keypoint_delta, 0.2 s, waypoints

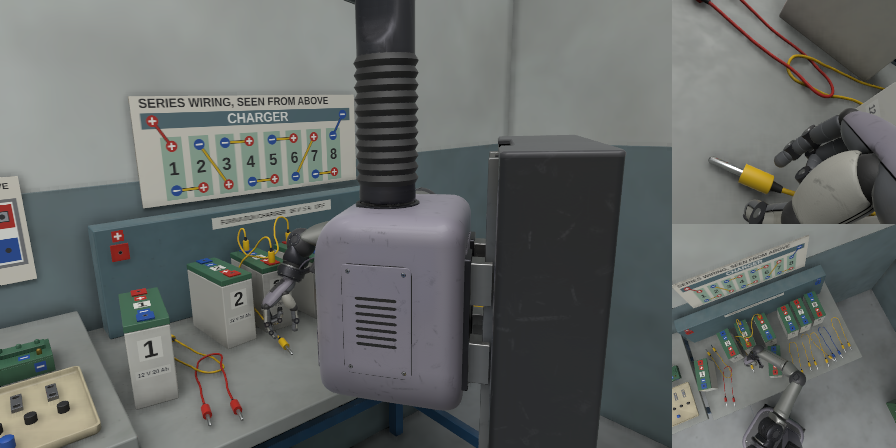R -134 464 978, 24 96 -17, -92 17 -35, 21, tips 13 16 104, 13 63 105, 6 37 62, -8 34 55. Base. Camera 503, -1 22 97, 100 4 0

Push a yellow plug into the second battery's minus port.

R495520497495500495504498499t500502500i500495500m500500500r500500500 B500500500
